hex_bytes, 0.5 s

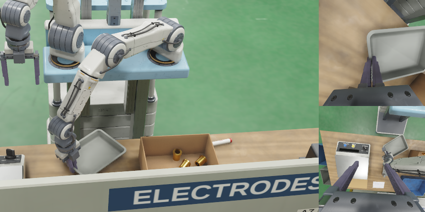R -318 1078 1271, 0 100 0, 98 0 18, 80. L -164 1469 1268, 13 98 14, 66 -20 73, 2. Camera 1485, 7 67 74, 100 -10 0

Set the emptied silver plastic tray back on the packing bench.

8008008008008008000008017F57727FC7EE7FFB1F
